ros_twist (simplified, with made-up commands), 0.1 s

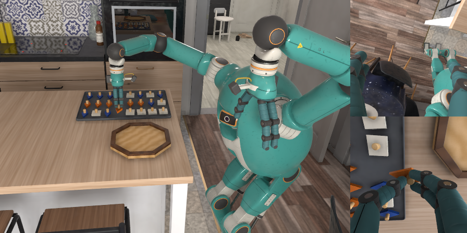R 554 -261 90, 1 5 -100, 16 99 5, 3, tips 0 -11 146, 12 9 147, -12 10 148. L 336 425 321, 0 0 -100, 0 -100 0, 126, tips 0 75 145, 12 -74 147, -12 -74 147. Base. Camera 752 968 702, -31 -82 -48, -94 34 3

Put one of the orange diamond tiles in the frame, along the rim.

right_twist: {linear: {x: 0.040, y: 0.230, z: -0.002}, angular: {x: -0.01, y: 0.01, z: -0.43}}
right_gripper: {position: 0.000}
right_thumb: {thumb_x: 0.000, thumb_y: 0.000, thumb_z: 0.000}
right_index: {index_x: 0.000, index_y: 0.000, index_z: 0.000}
right_middle: {middle_x: 0.000, middle_y: 0.000, middle_z: 0.000}
left_twist: {linear: {x: 0.000, y: 0.000, z: 0.000}, angular: {x: 0.00, y: 0.00, z: 0.00}}
left_gripper: {position: 0.126}
left_thumb: {thumb_x: 0.000, thumb_y: 0.000, thumb_z: 0.000}
left_index: {index_x: 0.000, index_y: 0.000, index_z: 0.000}
left_middle: {middle_x: 0.000, middle_y: 0.000, middle_z: 0.000}
cmd_vel: {linear: {x: 0.000, y: 0.000}, angular: {z: 0.00}}
